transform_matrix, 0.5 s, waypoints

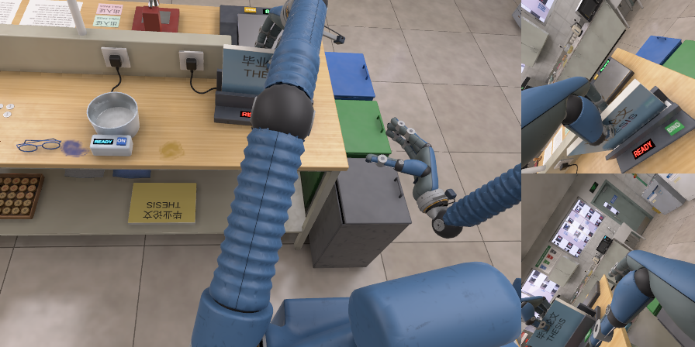R 678 -238 693, 62 79 -2, 79 -62 -2, 154, tips 26 -17 196, 37 167 199, 7 168 200, -22 168 194. L 909 127 802, -7 32 -94, -99 11 10, 15, tips 26 -56 198, 37 -96 199, 7 -96 199, -22 -93 193. Camera -45 301 1633, 53 -12 -84, -5 -99 10
right matrix: 0.026 0.786 0.618 0.678 0.000 -0.618 0.786 -0.238 1.000 -0.020 -0.016 0.693; gripper: 0.154; thumb: 0.026 -0.017 0.196; index: 0.037 0.167 0.199; middle: 0.007 0.168 0.200; ring: -0.022 0.168 0.194
left matrix: -0.134 -0.989 -0.065 0.909 -0.940 0.106 0.325 0.127 -0.314 0.105 -0.944 0.802; gripper: 0.015; thumb: 0.026 -0.056 0.198; index: 0.037 -0.096 0.199; middle: 0.007 -0.096 0.199; ring: -0.022 -0.093 0.193

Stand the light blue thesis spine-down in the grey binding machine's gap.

right matrix: 0.024 0.786 0.618 0.677 0.002 -0.618 0.786 -0.238 1.000 -0.018 -0.016 0.693
left matrix: -0.134 -0.989 -0.060 0.908 -0.939 0.107 0.326 0.126 -0.316 0.100 -0.944 0.782; gripper: 0.000; thumb: 0.026 -0.076 0.191; index: 0.037 -0.083 0.195; middle: 0.007 -0.090 0.197; ring: -0.022 -0.091 0.192
